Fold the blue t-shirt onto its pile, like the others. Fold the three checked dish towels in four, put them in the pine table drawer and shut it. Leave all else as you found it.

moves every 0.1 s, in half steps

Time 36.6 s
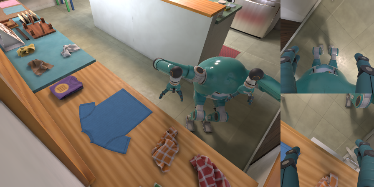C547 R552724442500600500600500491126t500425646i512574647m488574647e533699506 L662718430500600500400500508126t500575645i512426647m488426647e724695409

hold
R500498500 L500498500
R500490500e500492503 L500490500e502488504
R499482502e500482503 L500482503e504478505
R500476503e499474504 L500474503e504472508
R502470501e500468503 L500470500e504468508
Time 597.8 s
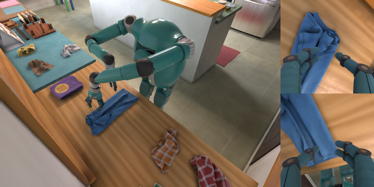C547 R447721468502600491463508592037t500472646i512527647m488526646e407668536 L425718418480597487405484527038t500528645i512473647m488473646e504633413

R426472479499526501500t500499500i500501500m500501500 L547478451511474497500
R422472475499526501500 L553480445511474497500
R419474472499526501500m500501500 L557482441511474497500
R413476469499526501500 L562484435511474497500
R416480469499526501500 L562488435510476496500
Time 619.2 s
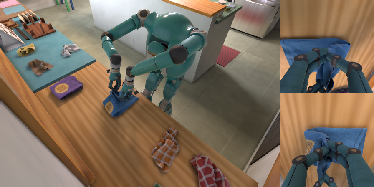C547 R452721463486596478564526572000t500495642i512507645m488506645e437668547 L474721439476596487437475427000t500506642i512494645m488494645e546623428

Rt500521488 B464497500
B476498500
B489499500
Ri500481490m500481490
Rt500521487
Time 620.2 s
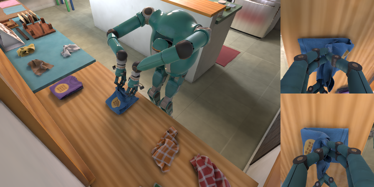C547 R459721472486596478564526572000t500496642i512507645m488507645e445668556 L481721447476596487437475427000t500506642i512494645m488494645e553623437

hold
hold
hold
hold
hold
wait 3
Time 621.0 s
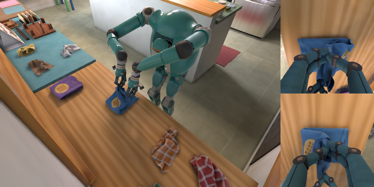C547 R459721472486596478564526572000t500496642i512507645m488507645e445668556 L481722447476596487437475427000t500506642i512494645m488494645e553623437

R501506504489500509500 L511506508492500511500
R500514508478500514500 L526514517486500523500
R503520511473500516500 L530518524486500526500
R504522510473500516500 L526520522486498526500
R506526508479500513500 L519526518489500523500
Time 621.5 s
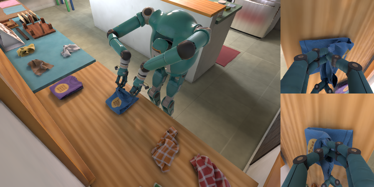C547 R459725473475589461560546566000t500496642i512507645m488507645e443673564 L486725451460589477443456430000t500506642i512494645m488494645e556624435

R506530508483500512500 L516530515490500519500e508544486
R507532507485500510500 L513532513492500517500e504546490
R506532508483500509500 L512532514493500516500
R506528508483500509500 L511530511492500514500
R507520507486500509500 L509520508492500514500
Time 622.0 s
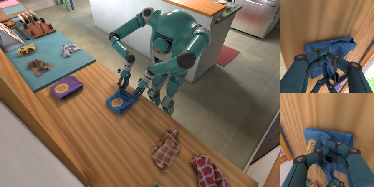C547 R461733475467579448555561558000t500496642i512507645m488506645e445681571 L489733455447579470451443434000t500506642i512494645m488494645e558637432

R506510506t500514492i500486493m500486493 L506510508t500485492i500513494m500514493
R503502503500500500500t500500499i500498499m500498499 L503502506t500498499i500501499m500501499
R501500504t500491503i500506501m500506501 L503498503501500499500t500508503i500493502m500493502
R501498501503500497500t500488504i500508502m500508502 L503500503503500497500t500511503i500491502m500491502
R503498503t500486504i500511502m500511502 L501498501501500496500t500514503i500489502m500489501
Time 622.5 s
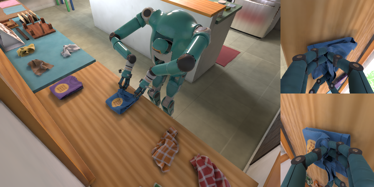C547 R462734476467578446554562557005t500489644i512511646m488511646e446683572 L490734456445578470453441435005t500512644i512489646m488489646e559639431

R501498501504500499500t500493502i500506501m500507501 L501498501501500496500t500506501i500494500m500494500
R501498501504500499500t500495500i500506500m500506500 L501498501t500505500i500494500m500495500
R501496501503500497500 L501498501503500497500t500503500i500496500m500496500
R501496501t500495500i500505500m500505500 L501498501t500505500i500495500m500495500
R501496501501500499500t500497500m500503500 L501496501503500497500i500496500m500496500
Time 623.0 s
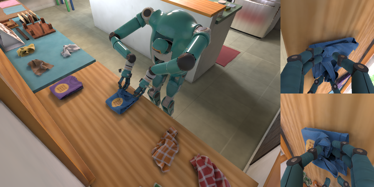C547 R462733477468579448555560558024t500479646i512520647m488520646e445682572 L491733456447580471451443434024t500521645i512480646m488480646e558638431

R503498503504500499500t500495500i500505500m500505500 Lt500505500i500495500m500495500
R503496503504500499500i500503500m500503500 L503498503500500497500i500496500m500496500
R503498503503500497500t500494500i500506500m500506500 L504500504501500496500t500505500i500494500m500494500
R504498507503500497500 L503500506503500494500i500496500
R510498513510500493500 L507500510507500490500e492478506
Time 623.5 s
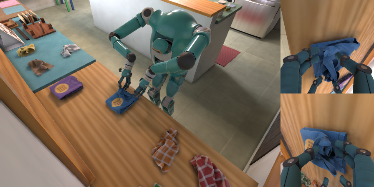C547 R463732478470582451556557560038t500472646i512527647m488526647e445681571 L491733457450582472449446433038t500528646i512473647m488473647e558636432

R516498515518498487500 L513498515512502484500m500499500
R523498522521498484500 L520496522514502480500
R529498531521500484500 L526498528515500479500
R530498535520500483500e494486494 L527500532515500479500
R529498534520498483500 L526500531515502479500e486470514
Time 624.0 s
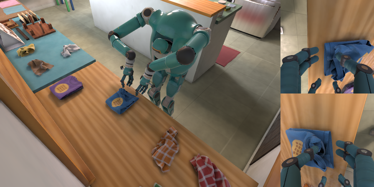C547 R470732485482592466563537568040t500471646i512528647m488528647e444678570 L497733464465592484441465427039t500529646i512472647m488472647e556629434

R522498527521498484500 L520500522514502477500
R513496518520498486500 L512496514514500480500
R502490513513498487500 L509490506511500486500
R492478509506500491500 L506478497508500494500
R483464509503500494500 L504462490507500498500
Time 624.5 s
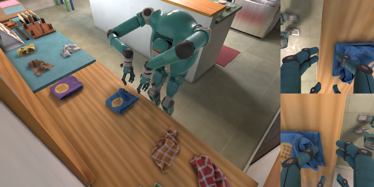C547 R472730490494597478565520573040t500471646i512528647m488528647e442674569 L501731468478597495436482425039t500529645i512472647m488472647e555622436

R479452510503500494500 L505450486506502497500
R472442509503498494500 L504438482506502497500e537452497
R468442508501498493500 L503436480506500497500e538456495
R477462503 L503458486504500499500e527474495
R493490502
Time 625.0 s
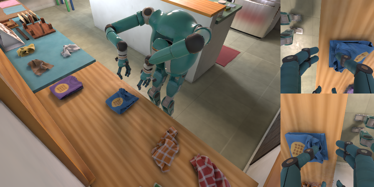C547 R466717493499598480566516574040t500471646i512528647m488528647e439666573 L502717464480598500435487425039t500529645i512472647m488472647e564612434

hold
hold
hold
hold
L499498499
hold
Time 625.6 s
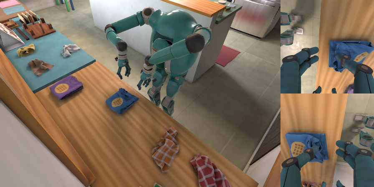C547 R466716492499598480566516574040t500471646i512528647m488528647e439666573 L502716464480598500435487425039t500529645i512472647m488472647e564612434

hold
hold
R507506487494502506500m500501500
R515510473487502513500t500499500i500501500
R517512469485502516500
R512514470483502517500t500498500i500502500m500501500
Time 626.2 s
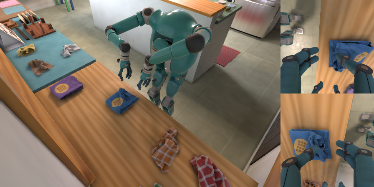C547 R468718488492596473565526572041t500470646i512529647m488529647e440669570 L502716463480598500435487425039t500529645i512472647m488472647e564612434

R509516470483502517500m500501500
R508516472485502516500m500502500
R504518473485502516500
R501520476485502516500
R498520476487502513500
